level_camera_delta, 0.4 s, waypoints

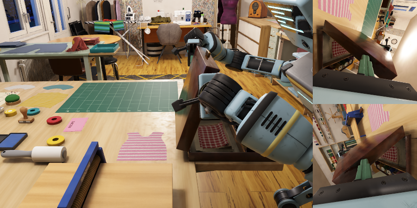R 137 289 1025, -13 42 -90, 6 91 42, 0. L 123 287 701, -2 40 92, -1 -92 40, 0. Base. Camera 523, -1 40 92, 100 3 0

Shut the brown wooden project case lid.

R529512493502499499500 L530511501500501500501 B500500500
